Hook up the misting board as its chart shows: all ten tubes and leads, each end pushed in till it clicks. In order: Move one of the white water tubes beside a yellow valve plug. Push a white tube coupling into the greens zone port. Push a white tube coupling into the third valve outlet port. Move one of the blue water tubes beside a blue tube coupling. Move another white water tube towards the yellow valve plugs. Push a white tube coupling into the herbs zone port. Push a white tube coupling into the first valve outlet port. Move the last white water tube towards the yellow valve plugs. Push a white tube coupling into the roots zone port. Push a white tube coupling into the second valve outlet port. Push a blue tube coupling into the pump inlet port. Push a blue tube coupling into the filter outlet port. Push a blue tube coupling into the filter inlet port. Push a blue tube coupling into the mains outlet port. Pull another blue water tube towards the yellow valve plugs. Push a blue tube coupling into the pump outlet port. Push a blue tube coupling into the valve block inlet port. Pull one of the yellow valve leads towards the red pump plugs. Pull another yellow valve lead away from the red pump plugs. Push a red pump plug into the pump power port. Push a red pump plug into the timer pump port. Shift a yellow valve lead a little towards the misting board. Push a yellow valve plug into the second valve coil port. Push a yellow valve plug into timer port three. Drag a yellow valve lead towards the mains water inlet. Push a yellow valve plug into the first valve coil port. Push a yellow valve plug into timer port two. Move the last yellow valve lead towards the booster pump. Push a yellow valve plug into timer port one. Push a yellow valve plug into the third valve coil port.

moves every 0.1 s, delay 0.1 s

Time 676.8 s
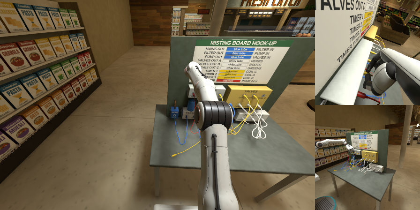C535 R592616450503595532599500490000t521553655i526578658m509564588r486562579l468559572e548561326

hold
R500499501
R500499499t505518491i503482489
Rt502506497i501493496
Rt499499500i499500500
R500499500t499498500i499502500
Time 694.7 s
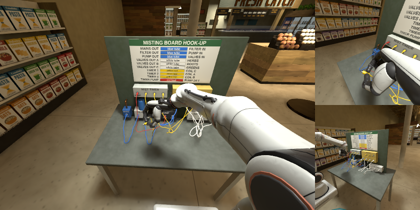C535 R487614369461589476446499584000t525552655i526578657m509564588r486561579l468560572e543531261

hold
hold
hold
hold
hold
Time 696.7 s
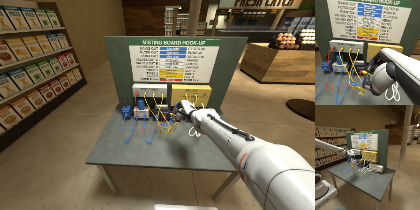C535 R532615392460581542539473588000t525553655i526578657m509564589r486561579l468560572e542533241

R519500511500512498500
R512499507499509498500
R512499506498508499500t504521488i504480487
R513499506498507499500t503519490i503482489m500500499
R513498507498507499500t503515492i503486492m500500498r500501498l500500499
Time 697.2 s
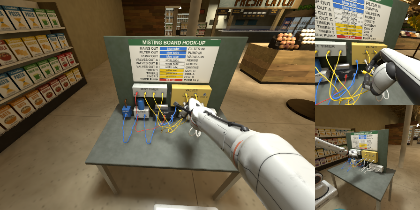C535 R543616398471583548556474578000t525553655i526578657m509564589r486561579l468560572e543532245

R512498507499507499500t502512494i501489494
R515499508499509499500r500500499l501500500
R528499516496516500500t502510495i500490494m500500501
R541499525494523501500t503512494i502489494r500500501
R546499530492525502500t503514492i503487492
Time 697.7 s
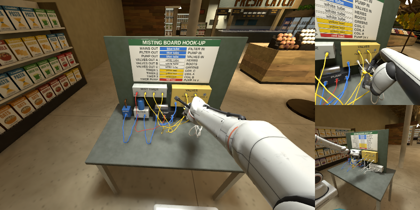C535 R555615405482585549572478566000t525552655i526578657m509564588r486561578l469560571e544531256

R546499530491526503500t503517491i503485491
R545499530491526505500t503519490i503483489
R544500530491526507500t504521489i504481488
R543499530492525509500t504523487i504478486
R541500530493523510500
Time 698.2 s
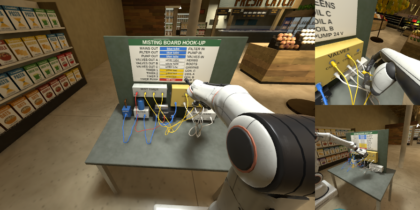C535 R579616421492592539596496527000t525553655i528578657m509564588r486562579l469560572e546535286

R536500528494520511500
R528500525496516511500
R520499521499510508500
R513499517502505504500
R506499509502502501500
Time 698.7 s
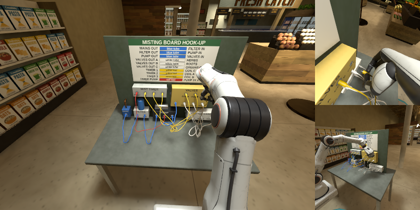C535 R594616434485593534599516498000t525553655i526578657m509564588r486562579l469560572e552546308

hold
Rt504521488i504480487
R500498499t503517491i503484490m500500499r499500499
Rt503513493i503488493m500501498r499501498l500501499
Rt502510494i501490494m500500499l500500499
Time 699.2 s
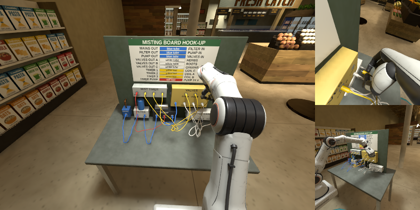C535 R595616436485592535599517497000t525553655i526578657m509565588r486562579l469560572e552546308

Ri501490494m500500501r500500499l501500500
Rr500499501
hold
hold
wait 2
R502499505496499500500
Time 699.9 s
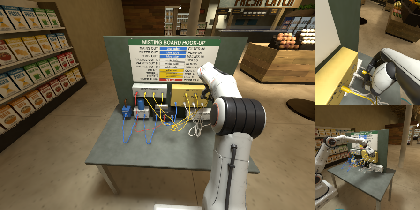C535 R595616436485592536599517497000t525552655i526578657m509565588r486561579l469560571e552546308

R503499511493497501500
R503499514492496501500t502512494i502489494m500499501l500499501
R503499513493496500500t503515493i503487493
R501499511496498500500t503517491i503485491
R500500509t503519490i503483489l501500500
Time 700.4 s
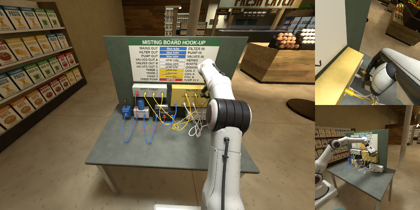C535 R596616442484596523599517500000t525552655i527578657m509564589r486561579l468559572e555557321

R501498506t503521489i504481488
R501498504t504523487i504479486
R501499504t503519490i502482489m500500499
R500500504t503516492i503485492r500501499
Rt502512494i502489494m500501499l501501499
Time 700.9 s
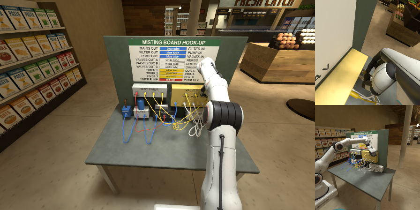C535 R596616445483596523599517500000t525553655i527578657m509564588r486561579l468559572e555561324

Rt502514493i501487493l501501500
Rt503516491i502485491l501500500
Rt503519490i503483490m500500501
Rt504521488i504481488r500500501
R500499501t504523487i504478486l500500501
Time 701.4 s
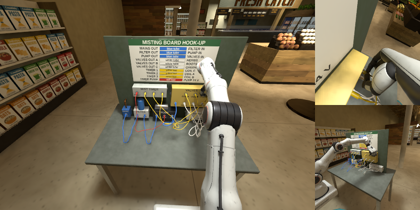C535 R596616445483596523599517500000t525553655i528578657m509565588r486562578l469560571e555561325

R499497504499501500500
R500499505498502500500
R500500506498502500500i505479486l501500500
R500500507499502500500
R500500506499502500500
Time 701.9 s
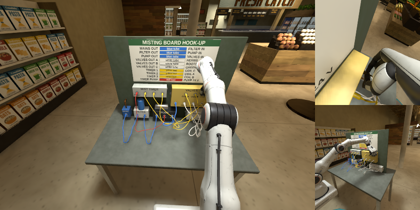C535 R596616447484596522598517497000t524553655i526578657m509565589r486562580l468560572e556567330

R500499504499502500500t504522487i505478485
hold
hold
hold
R500499501
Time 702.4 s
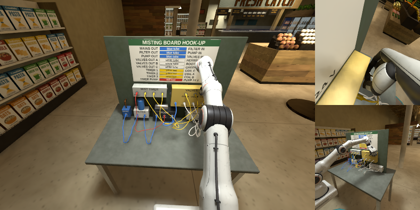C535 R596616448484596521598517494000t522553655i526578657m509565589r486562580l469560572e556570332

R500498500500500500500t504517491i504483490
Rt501506497i501494497
Rt500499500i500501500
R500499500t500499500
Rt501498500i500502500
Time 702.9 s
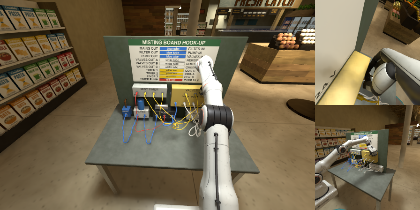C535 R596616448484596521598517494000t522552655i526580657m509565589r486562580l469560572e556570331

Rt501497500i500502500
R500499498t501494500i499507500m500499503r500499502l500499502
Rt501492500i499509499m500498509r500500505
Rt501495500m500497511r500498506l501497507
Rm500499510r500497509l502496506
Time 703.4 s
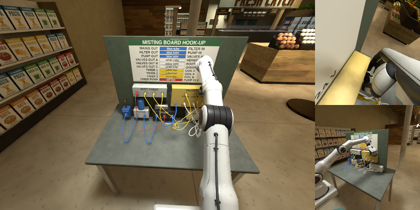C535 R596616448484596521598517494010t524544655i525589657m509562597r486561584l469558576e556570331

Rm500500507r500497507l501498507
Rm500500503r500498505l501500505
Rm499500502r500500503l501500503
Rr500500502l500500502
Rm500500502l500500501
Ri500499500
